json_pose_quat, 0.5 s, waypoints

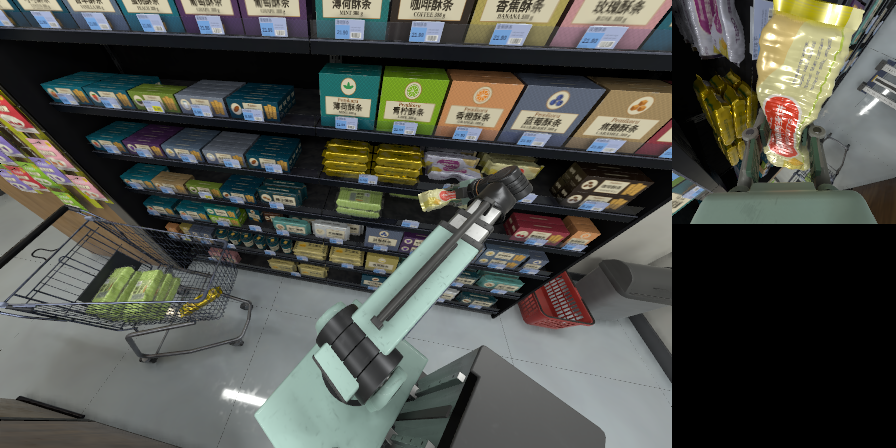R 113 -593 1135, 55 -39 -74, -59 45 -67, 34. Base. Camera 8 112 1651, 45 -49 -75, -74 -67 0
{"arm": {"position": [0.113, -0.593, 1.135], "rotation": [0.168, -0.417, 0.834, -0.321], "gripper": 0.034}, "base": [0.000, 0.000, 0.000]}

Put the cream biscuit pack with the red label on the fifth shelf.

{"arm": {"position": [0.001, -0.687, 1.160], "rotation": [0.163, -0.320, 0.822, -0.443]}}
